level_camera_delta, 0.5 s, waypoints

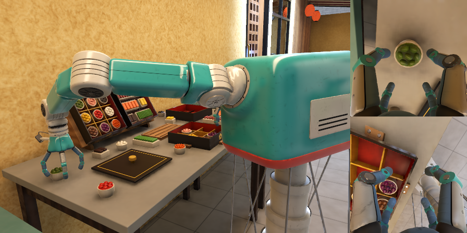R 220 321 1156, 1 100 1, 55 0 -84, 80, tips 0 -47 123, 47 0 123, 0 46 123, -46 0 123. L -393 371 808, 0 100 -1, -45 1 89, 89, tips 0 51 123, 51 0 123, 0 -51 123, -51 0 123. Base. Camera 1188, -1 24 97, 100 4 0

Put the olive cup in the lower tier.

R500500500500500500499t500500500i500500500m500500500r501500500 L500508500500500500501i500500500m500500500r500500500 B500500500
